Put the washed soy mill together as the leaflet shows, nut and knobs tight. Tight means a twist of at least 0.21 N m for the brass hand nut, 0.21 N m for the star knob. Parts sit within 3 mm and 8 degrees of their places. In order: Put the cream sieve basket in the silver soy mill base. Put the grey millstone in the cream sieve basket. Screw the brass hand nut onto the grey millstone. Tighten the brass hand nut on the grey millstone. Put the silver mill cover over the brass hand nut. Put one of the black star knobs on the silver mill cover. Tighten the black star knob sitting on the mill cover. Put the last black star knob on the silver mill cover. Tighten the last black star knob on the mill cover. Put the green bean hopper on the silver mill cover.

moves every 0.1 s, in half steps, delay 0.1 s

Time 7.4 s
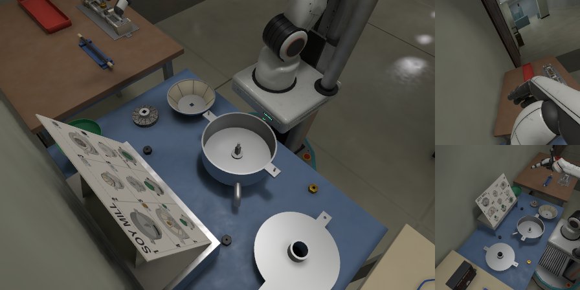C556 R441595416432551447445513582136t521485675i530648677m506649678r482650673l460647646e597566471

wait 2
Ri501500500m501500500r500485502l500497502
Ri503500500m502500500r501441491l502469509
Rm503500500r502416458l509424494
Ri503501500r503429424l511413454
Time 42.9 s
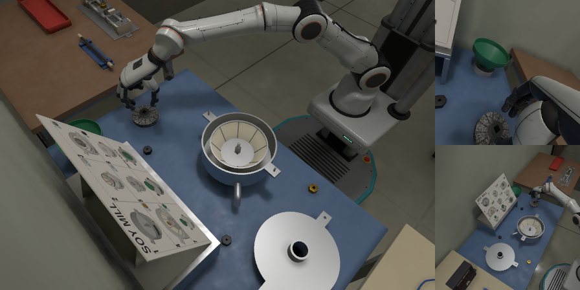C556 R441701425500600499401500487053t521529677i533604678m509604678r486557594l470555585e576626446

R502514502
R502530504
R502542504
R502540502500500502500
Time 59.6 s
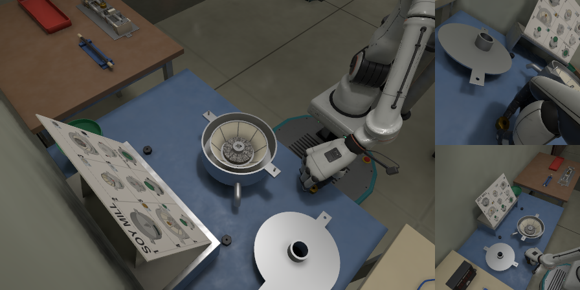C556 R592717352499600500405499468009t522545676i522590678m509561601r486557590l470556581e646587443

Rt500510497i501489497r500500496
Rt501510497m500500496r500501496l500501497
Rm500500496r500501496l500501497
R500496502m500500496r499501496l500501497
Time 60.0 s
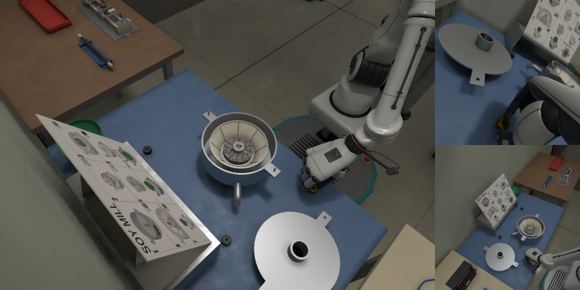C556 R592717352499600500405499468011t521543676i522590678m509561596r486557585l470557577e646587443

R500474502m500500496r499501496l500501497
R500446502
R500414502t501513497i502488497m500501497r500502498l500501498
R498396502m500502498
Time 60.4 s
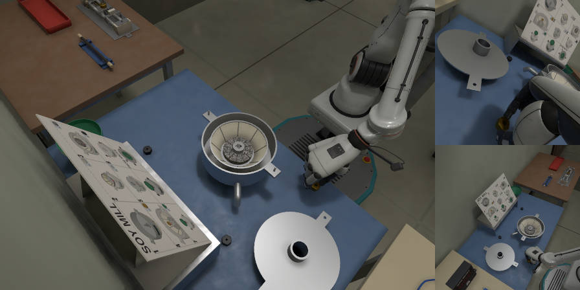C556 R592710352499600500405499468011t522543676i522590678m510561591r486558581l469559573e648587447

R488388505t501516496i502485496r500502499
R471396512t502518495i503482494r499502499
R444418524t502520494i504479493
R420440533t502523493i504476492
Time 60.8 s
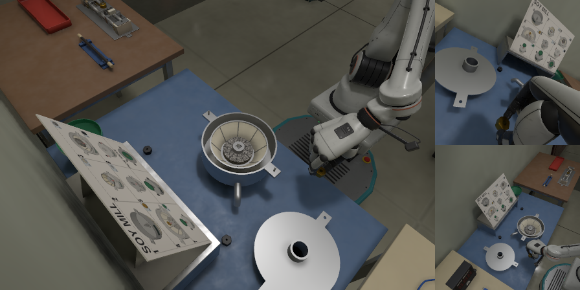C556 R586686355499600499405499468011t522544676i522589678m510563589r486561580l469559572e653587461

R403464540t502526491i504474491
R397476541
R397482543
R395484543
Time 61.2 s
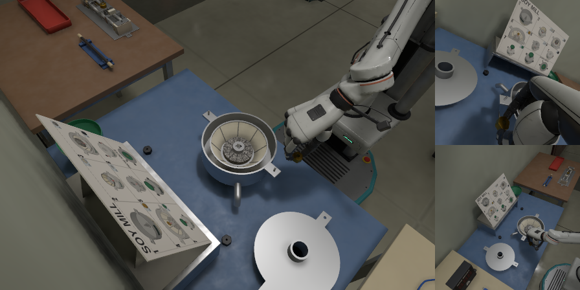C556 R565680363501600500405500468010t522545676i522589678m510563589r485561580l469559572e654587458

R395484543
R395484543
R395482543
R401488542
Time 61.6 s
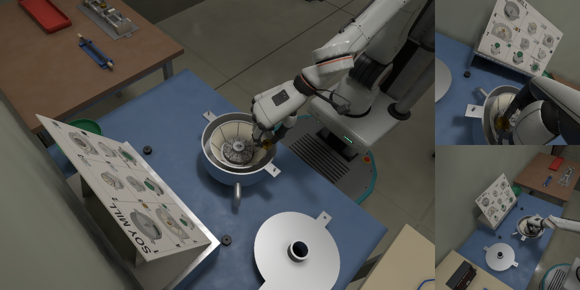C556 R545677370501600500405501468010t522545676i522589678m510563589r485561580l469559572e650587453

R415506537
R434528528
R465536516
R488532507
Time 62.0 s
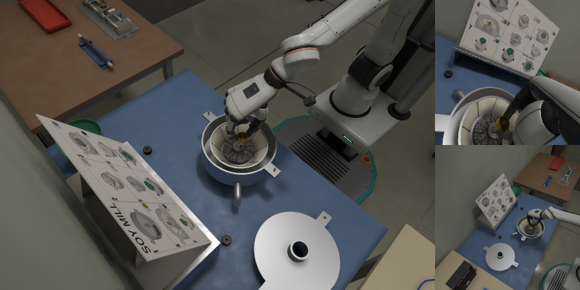C556 R528681377501600500405501468010t522545676i522589678m510563589r485561580l469559572e640587447

R500516502
R504506500500500502500
hold
hold
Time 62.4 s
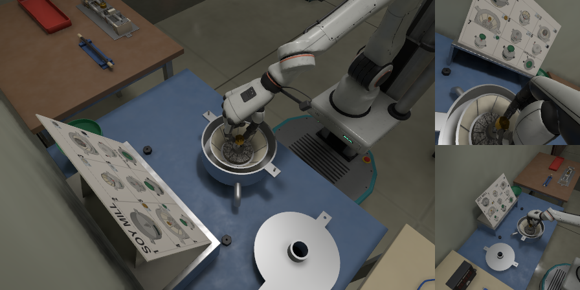C556 R528683377500600500405500468010t522545676i522589678m510563589r485561580l469559572e640587446

hold
hold
hold
R502498500
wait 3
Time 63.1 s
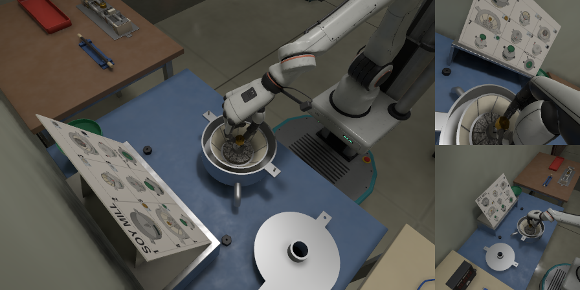C556 R528683377499600500405499468010t522545676i522589678m510563589r485561580l469559572e640587446

R502500502
R502504504
R500508506
R500510506
R502510504
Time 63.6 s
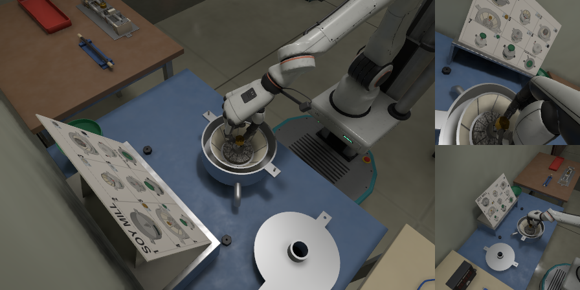C556 R528685378499600500405499468010t522545676i522589678m510563589r485561580l469559572e640587446

R502508504
R500508502
R500508502
R500508502
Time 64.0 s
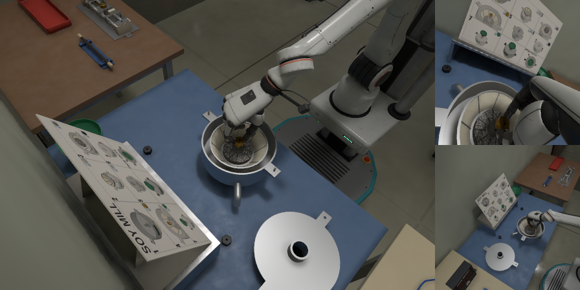C556 R528687378499600500405499468010t522545676i522589678m510563589r485561580l469559572e640587446

R502506502
R502508500
R502508500
R500506502
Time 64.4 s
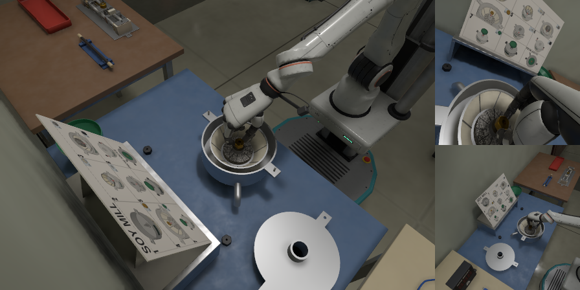C556 R528689378499600500405499468009t521546676i522589677m510563589r485561580l469559572e639588446

R502502502
hold
hold
Rt501509497i501491497m500500502r500500501l500500501
Rt500497500i500503500m500500503r500499503l500499502
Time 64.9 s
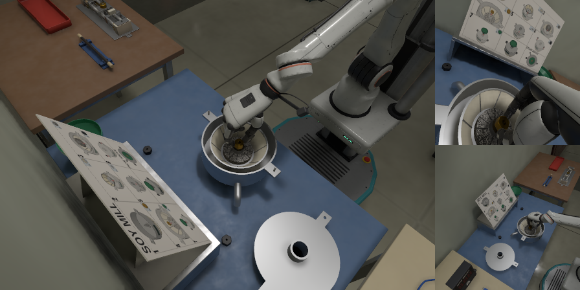C556 R528690378499600500405499468010t521545676i522589677m510563590r485561580l469559573e639588446

Rt499495500i502504500m500499504l501499503
Rt492497500i507502500m500500504r500499503l501499503
Rt486502500i514497500m500500503r500500503l501500503
Rt482508500i516492500m500500503
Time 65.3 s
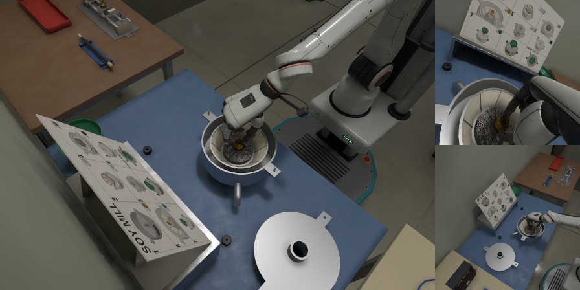C556 R528690378499600500405499468015t516542675i527593678m510563594r486560583l469558576e639588446

Rt488510500i512490500r500500502l501500502
Rt497511500i503489499m500500502r500499502
Rt507513499i495486497
Rt512515498i491483495m500500501l500500501
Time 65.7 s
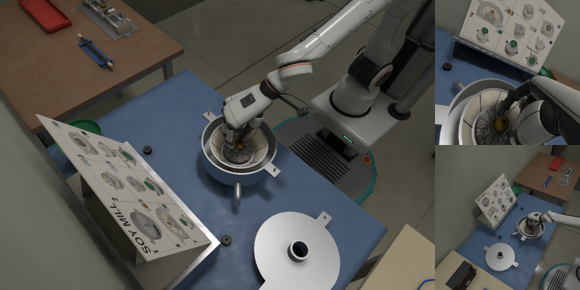C556 R528690378499600500405499468000t503553676i541585678m510563597r486559586l469558578e639588446

Rt513508499i492486495m500500501r500500501
Ri493487495
Rt513507498i493487495m500500501
Rt514509497i493486494
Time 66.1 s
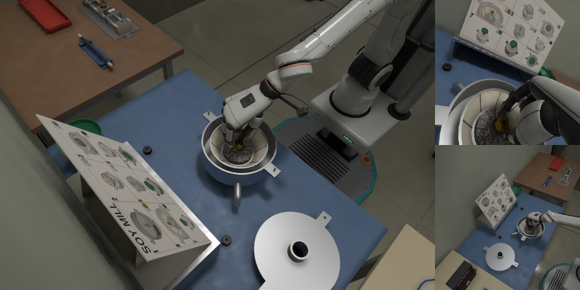C556 R528690378499600500405499468001t507553676i537587679m510563598r486559587l469558579e639588446

Rt514510496i492486494
Rt514511496i492485494m500500501r500500501l501500501
Rt513513495i493484494
Rt512514495i495484494
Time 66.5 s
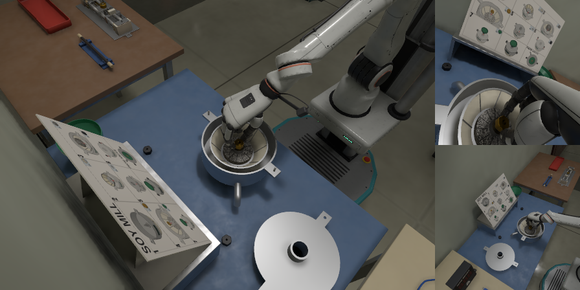C556 R528690378499600500405499468007t516547676i527590678m510563599r486559588l469558580e639588446

Rt510515495i497483495
Rt503498499i497500499
Rt501496500i499503500
Rt500495500i500504500
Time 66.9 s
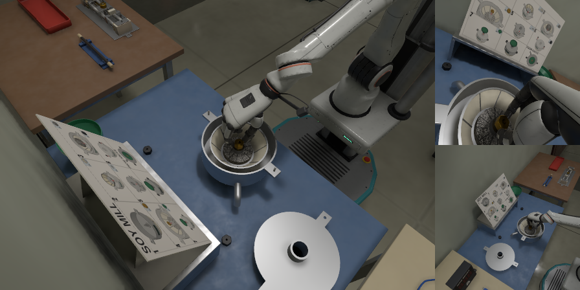C556 R528690378499600500405499468012t520544676i522592678m510563599r486559588l469558580e639588446

Rt496497500i505502500
Rt488501500i511498500
Rt483506500i516493500
Rt484510500i514491500
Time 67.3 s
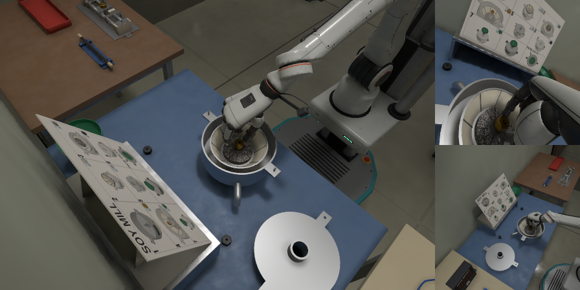C556 R528690378499600500405499468014t512542676i530593678m510563599r486559588l469558580e639588446

Rt494510500i507490499
Rt504512499i498487497
Rt512514498i493484495
Rt514509499i492486496
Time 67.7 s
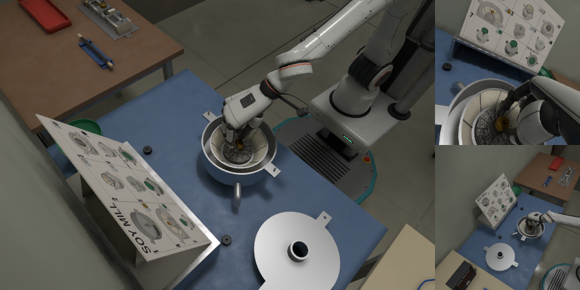C556 R528690378499600500405499468000t505555676i540584678m510563599r486559588l469558580e639588445

hold
Ri493487495
R502500502t512509497i492486494
Rt513509496i491486494
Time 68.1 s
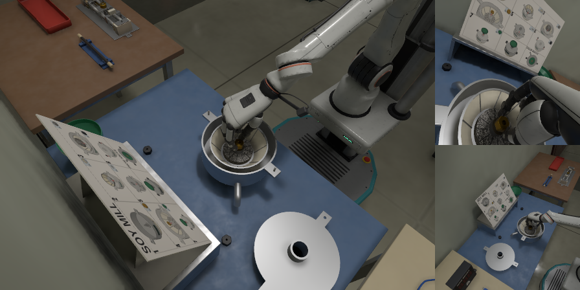C556 R528690378499600500405499468001t508552676i537586679m510563599r486559588l469558580e639588446

Rt514510495i492486494
Rt514512495i493485494
Rt513514495i495484494
Ri496484495
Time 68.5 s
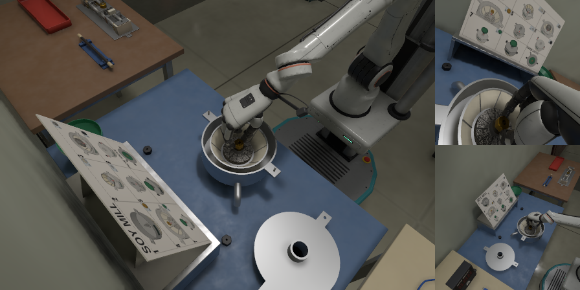C556 R528690378499600500405499468008t517546676i525590678m510563599r486559588l469558580e639588445

Rt504499500i497499500
Rt502497500i498502500
Rt501495500i500504500
Rt498497499i502503499
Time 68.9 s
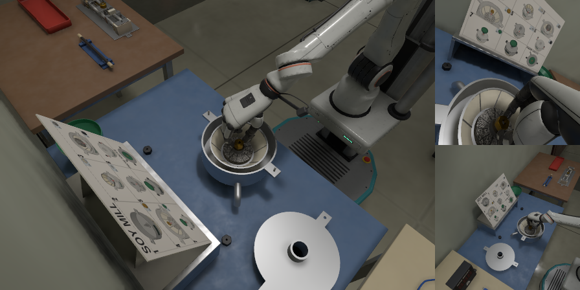C556 R528690378499600500405499468013t520543676i522592678m510563599r486559588l469558580e639588446

Rt491500499i508500499
Rt485505500i515495500
Rt483509500i516491500
Rt489510500i510491500
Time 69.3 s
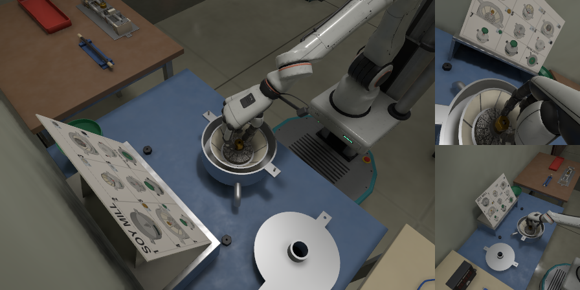C556 R528690378499600500405499468009t506546676i537590678m510563599r486559588l469558580e639588446

Rt500511499i501489498
Rt509513499i494486497
Rt513514498i492483495
Rt513508500i493487496
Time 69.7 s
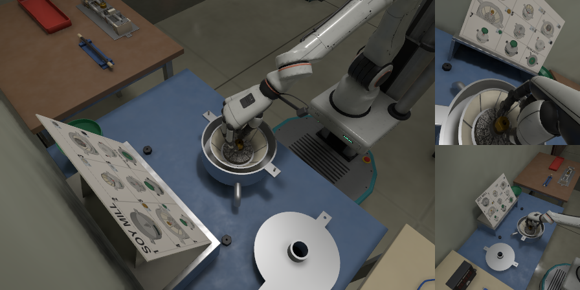C556 R528690378499600500405499468000t504555675i540584678m510563599r486559588l469558580e639588445

Rt513507499i493487495
Rt513508498i492487495
Rt513509497i492487494
Rt514510496i492486494
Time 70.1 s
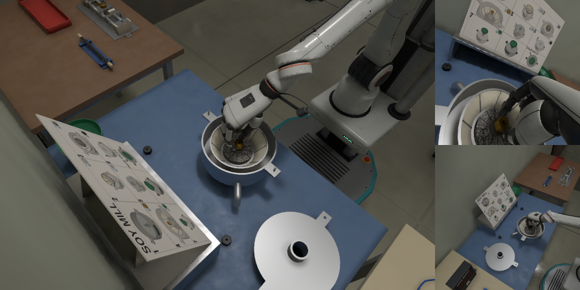C556 R528690378499600500405499468002t508551676i535587679m510563599r486559588l469558580e639588445

Rt514512495i493485494
Rt514513495i494484494
Rt512514495i495484495
Rt510516495
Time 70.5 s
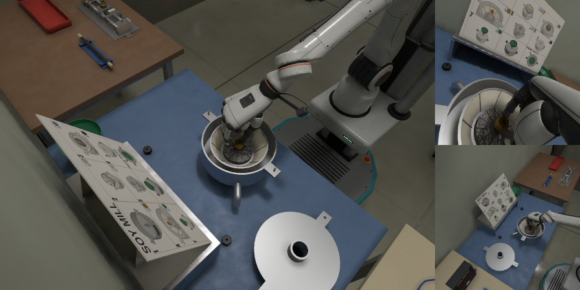C556 R528690378499600500405499468008t517547676i526589678m510563599r486559588l469558580e639588446

Rt503498500i497501500
Rt501495500i499504500
Ri501504499
Rt495498499i506502499
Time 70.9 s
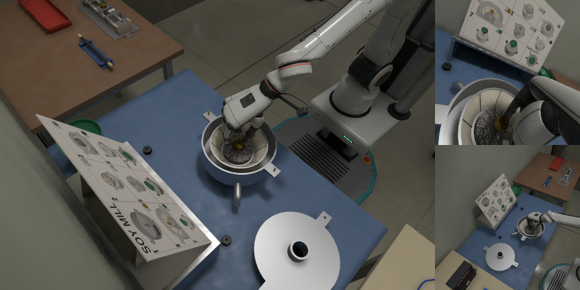C556 R528690378499600500405499468014t520542676i522593678m510563599r486559588l469558580e639588446

Rt487502500i512498500
Rt483507500i516493500
Rt485509500i513491500
Rt495511499i505490499
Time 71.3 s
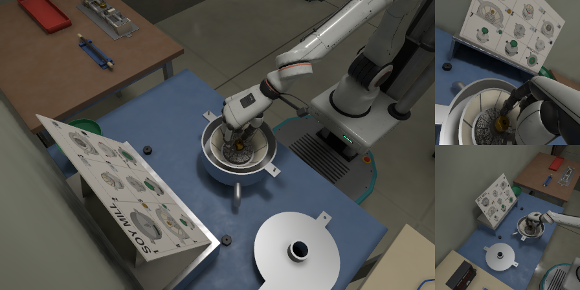C556 R528690378499600500405499468009t505545676i537590678m510563599r486559588l469558580e639588446

Rt506513499i497487498
Rt512515498i492483495
Rt513508500i492486496
Rt512507499
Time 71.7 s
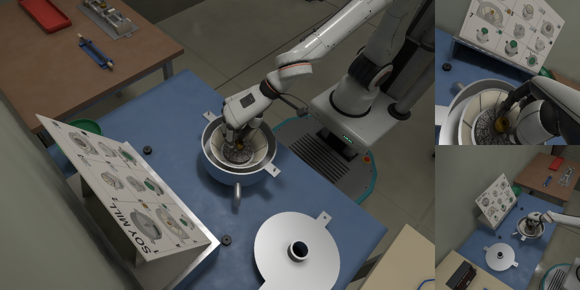C556 R528690378499600500405499468000t505555676i539584678m510563599r486559588l469558580e639588445

Rt513507498i493487495
Rt513509497i493486494
Rt514510496i493486494
Rt514511496i493486494
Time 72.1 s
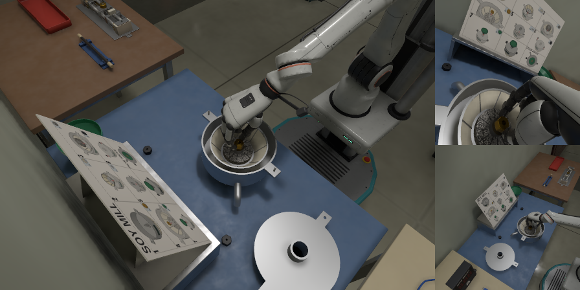C556 R528690378499600500405499468003t509551676i534587679m510563599r486559588l469558580e639588445

Rt514512495i493485494
Rt513514495i494484494
Rt511515495i496484495
Rt504499500i497500500
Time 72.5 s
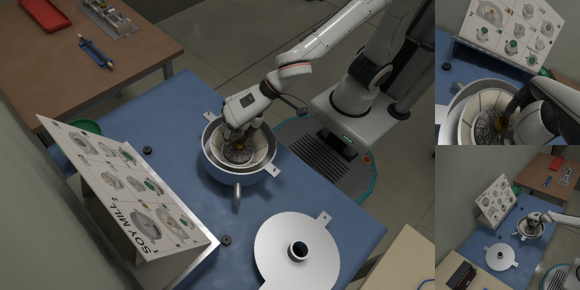C556 R528690378499600500405499468008t518546676i524589678m510563599r486559588l469558580e639588446

Rt502496500i499503500
Rt501495500i500504500
Rt497497499i503502499
Rt490501500i510499500
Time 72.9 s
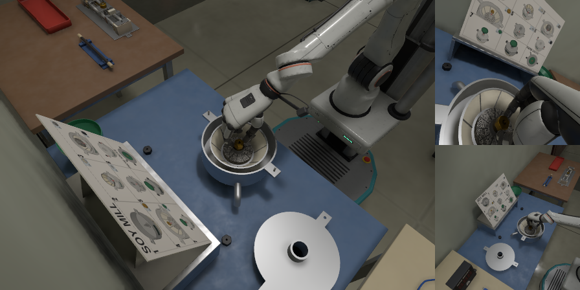C556 R528690378499600500405499468015t520542676i522593678m510563599r486559588l469558580e639588446

Rt484506500i515495500
Rt484509500i516491500
Rt491510499i508491499
Rt501511499i499488498
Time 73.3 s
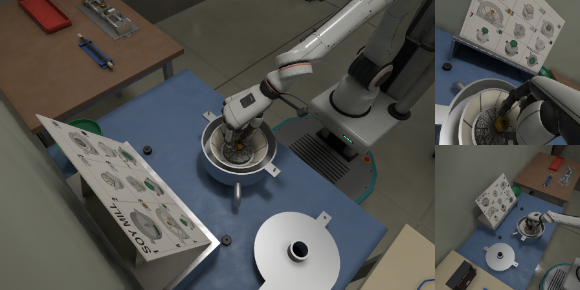C556 R528690378499600500405499468006t503548676i540588678m510563599r486559588l469558580e639588446

Rt510514498i493485496
Rt512514498i492483495
Rt512508500i493487496
Rt513507499
